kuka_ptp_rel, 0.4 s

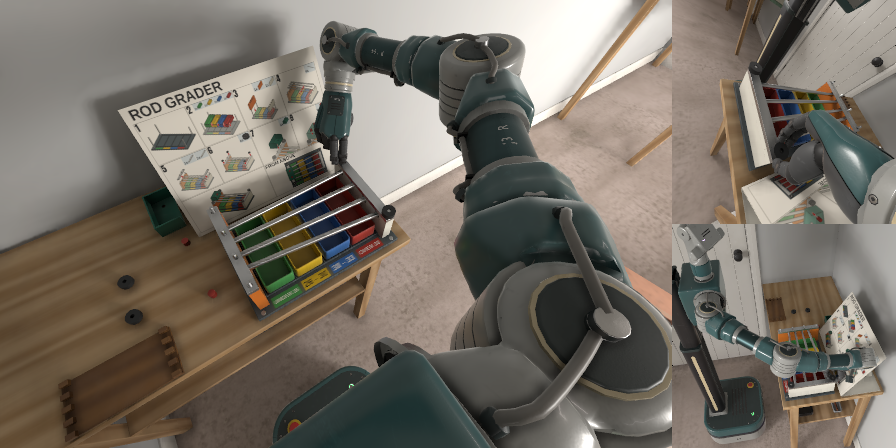R joints 84 44 -101 50 -57 101 47, 541 -321 111, 0 -1 -100, -74 67 0, 21, tips 15 30 124, 24 67 125, 6 66 125, -10 43 56, -22 42 51. Torso joints 703. Base. Head -32 59. Camera 112 -40 629, 44 -27 -86, -53 -85 0

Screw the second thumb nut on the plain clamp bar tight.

PTP_REL {A1 0.16, A2 15.53, A3 0.20, A4 18.96, A5 7.04, A6 -28.50, A7 38.61}
GRIP(6.0)
